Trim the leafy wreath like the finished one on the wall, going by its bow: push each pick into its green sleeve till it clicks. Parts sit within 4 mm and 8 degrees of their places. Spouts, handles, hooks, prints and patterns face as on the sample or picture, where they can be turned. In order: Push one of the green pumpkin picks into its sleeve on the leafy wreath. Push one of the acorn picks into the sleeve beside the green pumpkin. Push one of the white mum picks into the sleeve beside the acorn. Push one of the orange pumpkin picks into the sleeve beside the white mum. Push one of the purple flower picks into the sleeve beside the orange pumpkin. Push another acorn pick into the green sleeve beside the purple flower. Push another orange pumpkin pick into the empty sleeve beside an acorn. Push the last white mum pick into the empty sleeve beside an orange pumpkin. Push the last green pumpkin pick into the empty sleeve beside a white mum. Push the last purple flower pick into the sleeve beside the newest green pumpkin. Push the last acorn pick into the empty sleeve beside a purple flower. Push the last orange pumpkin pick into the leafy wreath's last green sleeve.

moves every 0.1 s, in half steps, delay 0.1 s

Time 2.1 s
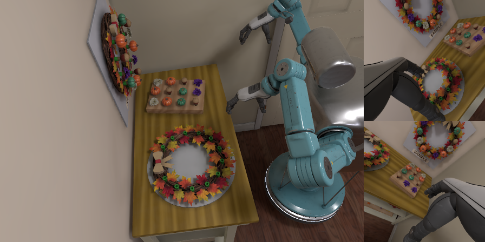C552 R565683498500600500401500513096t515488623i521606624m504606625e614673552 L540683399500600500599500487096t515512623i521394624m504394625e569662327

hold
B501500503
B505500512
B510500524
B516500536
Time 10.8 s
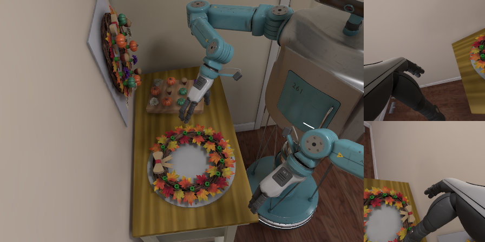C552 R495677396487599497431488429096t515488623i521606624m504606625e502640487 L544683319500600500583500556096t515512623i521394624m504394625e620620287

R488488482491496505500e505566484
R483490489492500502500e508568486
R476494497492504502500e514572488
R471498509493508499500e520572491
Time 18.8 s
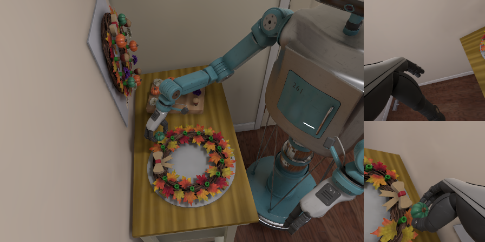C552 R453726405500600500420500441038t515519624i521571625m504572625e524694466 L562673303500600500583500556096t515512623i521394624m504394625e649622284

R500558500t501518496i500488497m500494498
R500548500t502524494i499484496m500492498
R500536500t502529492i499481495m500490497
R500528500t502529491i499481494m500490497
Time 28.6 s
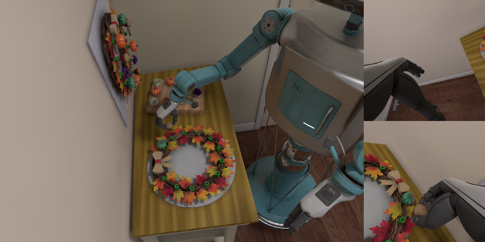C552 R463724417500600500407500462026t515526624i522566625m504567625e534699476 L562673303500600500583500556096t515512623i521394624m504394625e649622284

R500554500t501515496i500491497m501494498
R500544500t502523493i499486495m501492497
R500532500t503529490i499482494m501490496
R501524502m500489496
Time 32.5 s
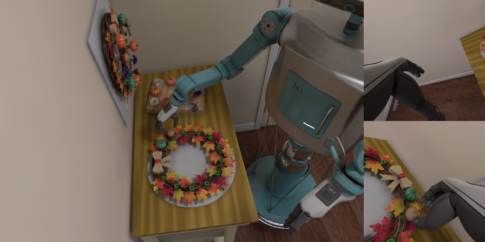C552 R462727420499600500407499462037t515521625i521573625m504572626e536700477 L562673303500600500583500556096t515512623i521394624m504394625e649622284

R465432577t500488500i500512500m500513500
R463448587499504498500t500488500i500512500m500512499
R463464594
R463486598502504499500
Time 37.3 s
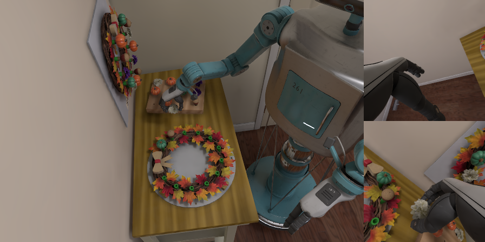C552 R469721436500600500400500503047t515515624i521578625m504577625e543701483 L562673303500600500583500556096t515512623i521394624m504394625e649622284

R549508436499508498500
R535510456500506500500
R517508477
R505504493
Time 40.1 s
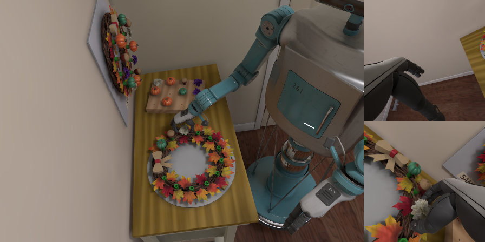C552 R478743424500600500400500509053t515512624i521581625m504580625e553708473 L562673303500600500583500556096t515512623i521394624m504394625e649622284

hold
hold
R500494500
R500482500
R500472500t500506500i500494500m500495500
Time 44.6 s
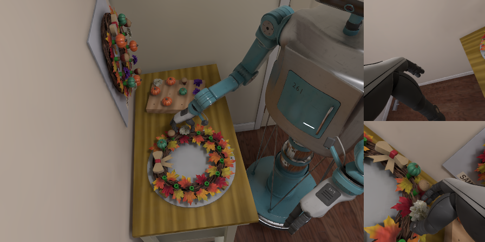C552 R478742424501600500400501509056t515511624i521582625m504582625e553707474 L562673303500600500583500556096t515512623i521394624m504394625e649622284

Ri500495500m500495500
Rt500501500i500499500m500500499
Rt500505500i500498500m500499500
Rt501510499i500495499m500498499
Rt501511499m500497499
Rt501511499i500493499m500495499
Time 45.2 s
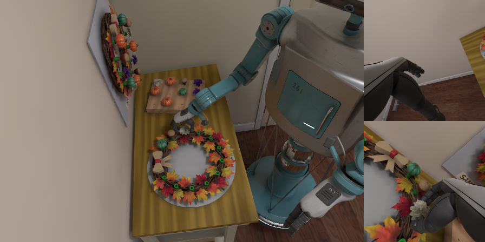C552 R478742424501600500400501509047t515515624i521577625m504578625e553707474 L562673303500600500583500556096t515512623i521394624m504394625e649622284

hold
Rt500511499m500495500
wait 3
R500498500
R500494500t501508499m500497499
R500490500t501506499i500496500
Rt500504499i500497500m500498499
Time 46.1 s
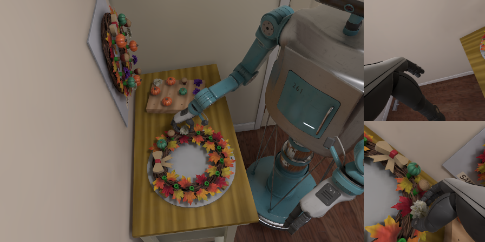C552 R478742424501600500400501509043t515518624i521575625m504576625e553707474 L562673303500600500583500556096t515512623i521394624m504394625e649622284

Ri500498500
Ri500496500m500497500
hold
Rt500501500i500498499
Ri500499500m500501500
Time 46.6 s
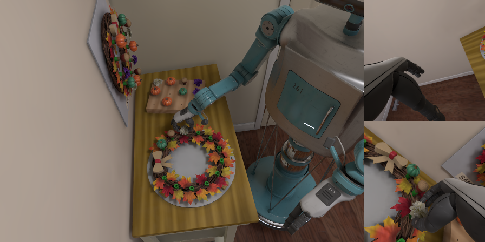C552 R478741424500600500400500509039t515519624i521574625m504573625e552707474 L562673303500600500583500556096t515512623i521394624m504394625e649622284

Rt500501500i500501500
Rt500499500i500501500m500502500
Rt500498500i500502500m500502500
Rt500497500i500503500m500503500
Rt500497500i500503500m500503500
Rt500497500i500503500m500503500
Ri500503500m500503500
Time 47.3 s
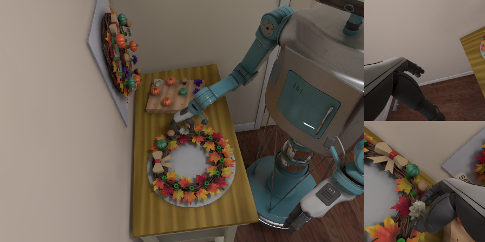C552 R478741424500600500400500509047t515516624i521578626m504577625e552707474 L562673303500600500583500556096t515512623i521394624m504394625e649622284

Ri500502500
Rt500499500
R500490500t500496500i500503500m500503500
R500472500
R496448509i500502500
R490428524
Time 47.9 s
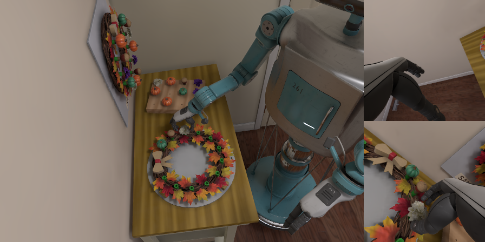C552 R478739424500600500400500509054t515512624i521582626m504581625e552707473 L562673303500600500583500556096t515512623i521394624m504394625e649622284

R482420542t500497500i500503500m500504500e468482525
R472426561e468478536
R465442577e474476544
R461460586e483476548
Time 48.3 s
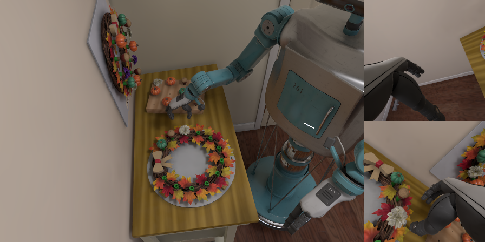C552 R475723432500600500400500509060t515510624i521584626m504585625e546704478 L562673303500600500583500556096t515512623i521394624m504394625e649622284

R459480591e494478551
R458498594501502502500e503480551
R458516594
R460534589
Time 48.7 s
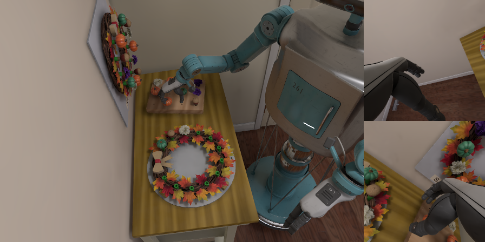C552 R466718450500600500400500510062t515509624i521585626m504586625e544699488 L562673303500600500583500556096t515512623i521394624m504394625e649622284

R463548582
R465556577
R471554564
R481544547
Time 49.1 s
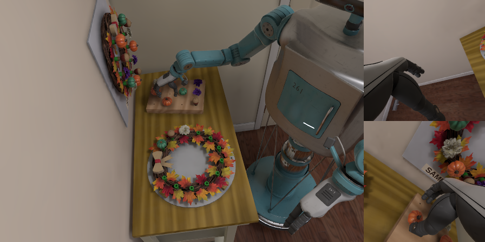C552 R458727468500600500400500510062t515509624i521585626m504586625e547697495 L562673303500600500583500556096t515512623i521394624m504394625e649622284

R489530529
hold
hold
hold
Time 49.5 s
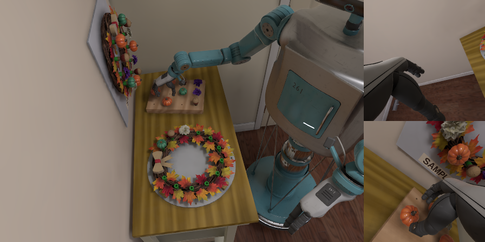C552 R456734475500600500401500510062t515509624i521585626m504586625e548697496 L562673303500600500583500556096t515512623i521394624m504394625e649622284

R499518498
R498536497
R500544496
R501542497t500504500i500498500m500497500
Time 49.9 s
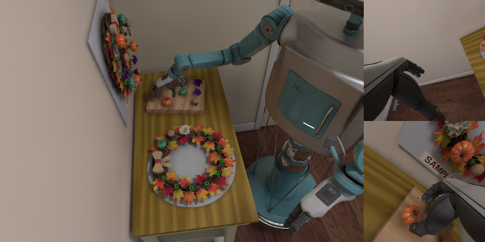C552 R455737474500600500401500510062t515509624i521585626m504586625e549697495 L562673303500600500583500556096t515512623i521394624m504394625e649622284

R500534500t500507500i500495500m500495500
R500524500
Rt500505500i500495500m500495500
Rt500504500i500495500m500495500
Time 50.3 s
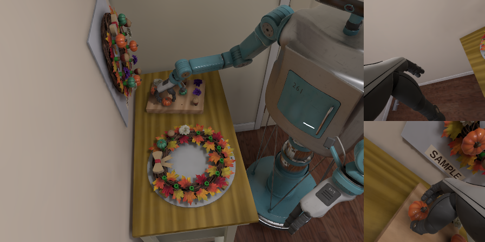C552 R455744474500600500401500510052t515514624i521581626m504581625e550699493 L562673303500600500583500556096t515512623i521394624m504394625e649622284

R500500500t500499500i500499500m500499500
Rt501509499i500494499m500498500
Rt501520497i499488498m500495499
Rt502525495i499485497m500493498
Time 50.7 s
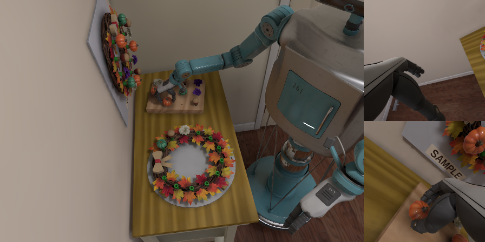C552 R455745474500600500401500510047t515516624i521577625m504579625e550699493 L562673303500600500583500556096t515512623i521394624m504394625e649622284

Rt501520496i499487498
R500490500t501516497i500488498m500492499
R500472500t501513498i500490499m500494499
R502444499500498500500t501511498i500492499
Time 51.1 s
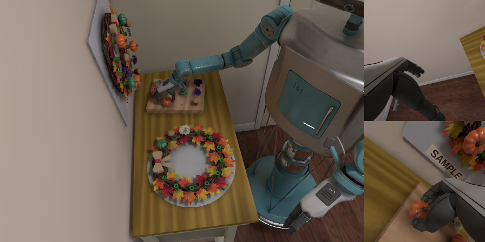C552 R456744474500600500401500510044t515519624i521577625m504578625e550699493 L562673303500600500583500556096t515512623i521394624m504394625e649622284

R503418496499492498500t500509498i500493499m501496499
R510404485499482498500t500507499i500495499m501497499
R523404467500472500500m501497500
R540424448500466500500t500507500i499496500
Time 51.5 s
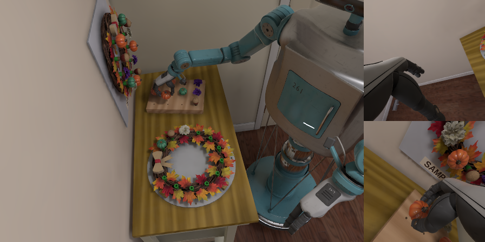C552 R456729473500600500400500504045t515517624i521576625m504578625e547695498 L562673303500600500583500556096t515512623i521394624m504394625e649622284

R552454432500464500500t501508499m500497500
R557480425499462498500
R558496422499462498500
R559500424500462500500t500506499i500496499
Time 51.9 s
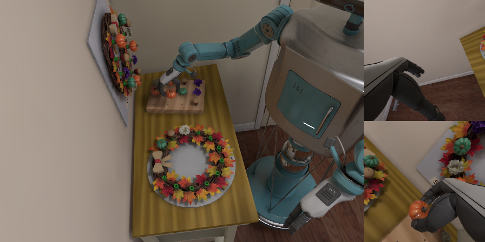C552 R466718460500600500402500479045t515517624i521577626m504578626e548693501 L562673303500600500583500556096t515512623i521394624m504394625e649622284

R559500424500462500500m500498499
R558500422499462498500t500505499i500497499
R560500419499462498500t500507500
R563500415499464498500t501509499i500495500m500497500
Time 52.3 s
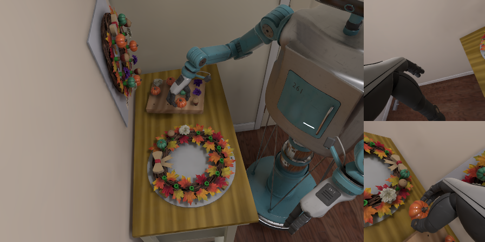C552 R478718444500600501412500453046t515517624i521576625m504578625e550694501 L562673303500600500583500556096t515512623i521394624m504394625e649622284

R564502414499468498500t501511499i500494500m500496500
R557504425498474501500
R542510444498482501500t501509499m500496499
R526510465499490498500t500507499i500495499
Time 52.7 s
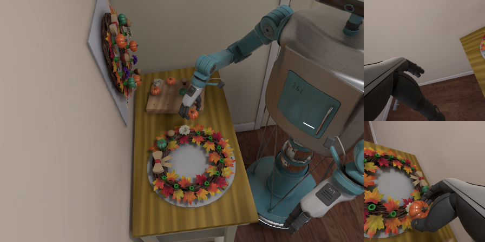C552 R491718427500600501425500434045t515518624i521576626m504578626e548696498 L562673303500600500583500556096t515512623i521394624m504394625e649622284

Rt500505499i500496499m500497499
Ri500497499
Rt500505500i499498500m500498500
Rt501507499i499497500
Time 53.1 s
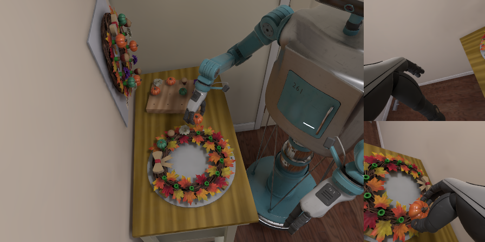C552 R494720422500600500428500431045t515516624i522576625m504577625e548697496 L562673303500600500583500556096t515512623i521394624m504394625e649622284

R500504500t501509499i499496500
R500522500m501497499
R500542500t500507499
R503554501t500506499
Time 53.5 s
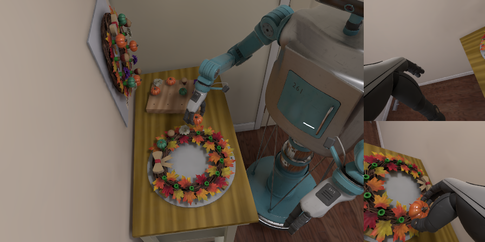C552 R494721422500600500428500431045t515517624i521577626m504578626e549697496 L562673303500600500583500556096t515512623i521394624m504394625e649622284

R502558499t500508499i500495499
R500556500t501514498i500491499m500495499
R500550500t501522495i500487497m500492498
R500538500t502530492i499481496m500489497
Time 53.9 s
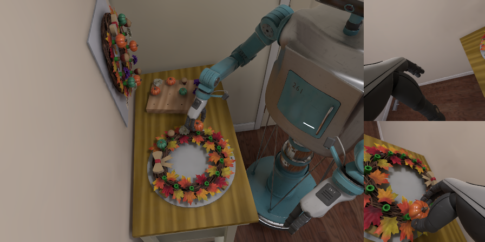C552 R494733422500600500428500431045t515517624i521576625m504578625e554699496 L562673303500600500583500556096t515512623i521394624m504394625e649622284

R501528502t502530491
R501524502t503531491i499480495m500488497
R504526503502500499500
R506528506
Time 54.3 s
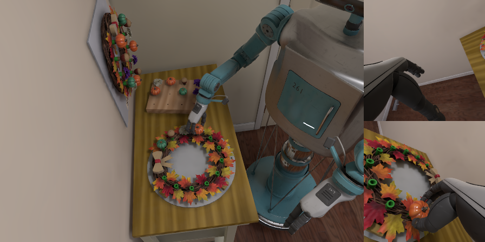C552 R494739422500600500428500431042t515519624i521576625m504577625e556700495 L562673303500600500583500556096t515512623i521394624m504394625e649622284

R507532508504500495500
R507532508
hold
hold
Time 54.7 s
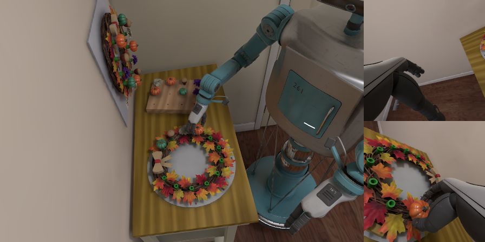C552 R494740422500600500428500431042t515519624i521576625m503577625e556700495 L563673303500600500583500556096t515512623i521394624m504394625e649622284

R502514503501500497500
R501498502500500500500
R500492500
R500490500
R500490500498500501500
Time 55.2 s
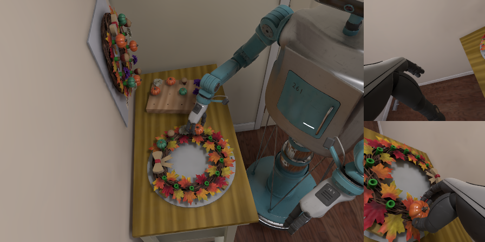C552 R494739422500600501428501431042t515519624i521576625m503577625e556700495 L562673303500600500583500556096t515512623i521394624m504394625e649622284

hold
hold
hold
R499500498
R499504498t502523495i500485497m501492498
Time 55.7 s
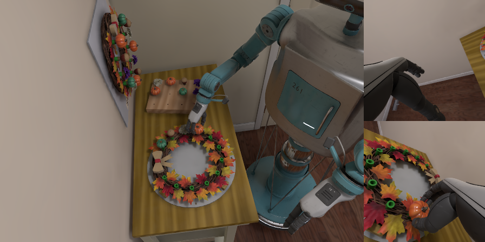C552 R494738423500600500428500431042t515519624i521575625m503577625e556699496 L562673303500600500583500556096t515512623i521394624m504394625e649622284

R500504500t501508499i500495499m500497499
Rt500499500i500501500m500501500
Rt500499500i500502500
Rt500499500i500502500m500502500
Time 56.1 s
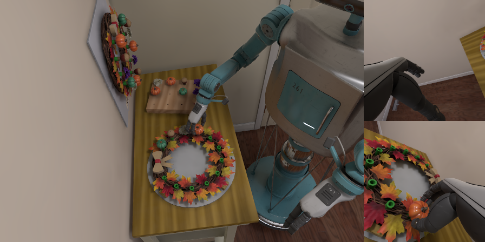C552 R494739422500600500428500431046t515517624i521577625m503578625e556700496 L562673303500600500583500556096t515512623i521394624m504394625e649622284

Rt500499500i500502500m500502500
Rt500498500i500502500m500503500
Rm500501500
R500498500t500495500i500502500m500502500
R500478500i500502500
R499454503500502500500t500497500m501501500
R492428523500510500500
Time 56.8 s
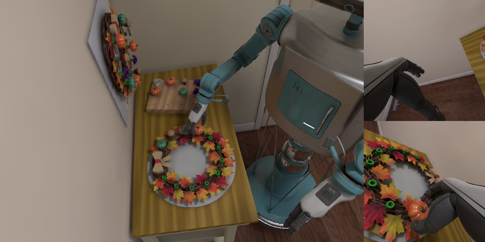C552 R494737422500600500428500431054t515512624i522581625m503582625e556699496 L562673303500600500583500556096t515512623i521394624m504394625e649622284

R485412547500520500500t500499500i500502500m501501500
R480410568500528500500
R477420579502534499500
R476436589502536499500e508484523
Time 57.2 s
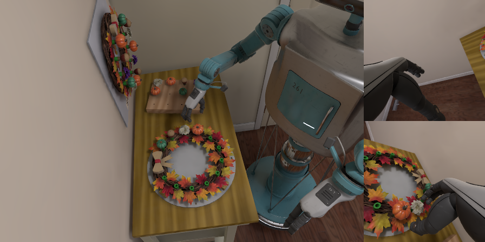C552 R492720431499600500420499441057t515511624i522582625m504583625e553696500 L562673303500600500583500556096t515512623i521394624m504394625e649622284

R476450598500538500500
R485474604500540500500
R496496608502542499500
R505522605502540499500
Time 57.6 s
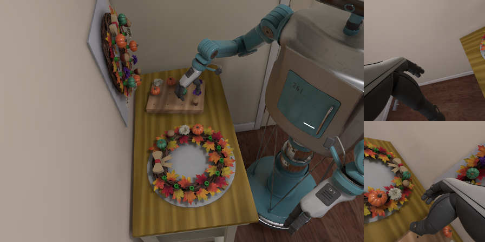C552 R487710450500600499407499464057t515511624i522583625m504583625e557693505 L562673303500600500583500556096t515512623i521394624m504394625e649622284

R511540599500540500500
R517560596502540499500
R520572590502538499500
R522580581503534501500
